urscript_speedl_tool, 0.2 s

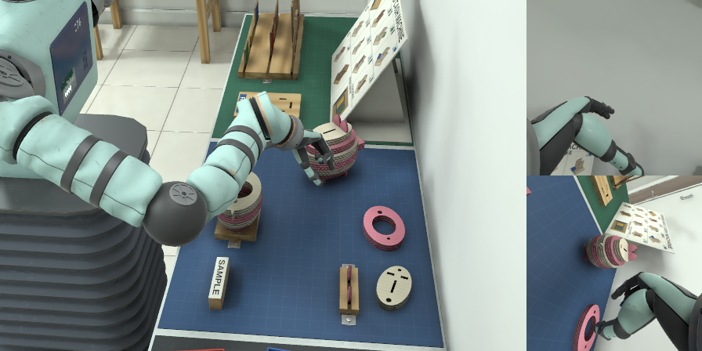R 105 760 991, 47 84 -27, 50 0 87, 28, tips 13 11 105, 13 67 105, 5 37 62. L 55 360 1289, 22 44 -87, -97 17 -16, 81, tips 13 10 103, 18 -89 104, 3 -89 105. Base. Camera 877, -1 61 79, 100 2 0

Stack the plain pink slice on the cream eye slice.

speedl(in_tool([-0.086, 0.011, 0.079, 0.37, -0.06, 0.59]), a=5) # right
rq_move(167) # right
set_thumb([0.000, 0.000, 0.000]) # right
set_index([0.000, 0.000, 0.000]) # right
set_middle([0.000, 0.000, 0.000]) # right
speedl(in_tool([0.000, 0.000, 0.000, 0.00, 0.00, 0.00]), a=5) # left
rq_move(0) # left
set_thumb([0.000, 0.000, 0.000]) # left
set_index([0.000, 0.000, 0.000]) # left
set_middle([0.000, 0.000, 0.000]) # left
set_base([0.000, 0.000, 0.00])
